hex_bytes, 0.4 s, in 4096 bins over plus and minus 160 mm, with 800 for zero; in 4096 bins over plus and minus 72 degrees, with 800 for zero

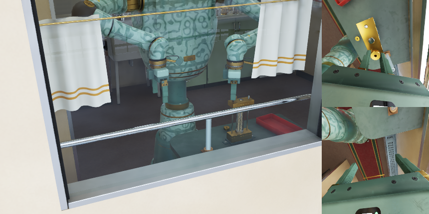R -26 538 1359, 1 100 0, 34 0 -94, 110. L 276 561 1377, -1 100 0, -20 0 -98, 27. Base. Camera 778, -2 40 92, 100 4 0

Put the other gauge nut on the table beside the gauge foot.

8008008008008008000008147B771780180087FFF6800800800
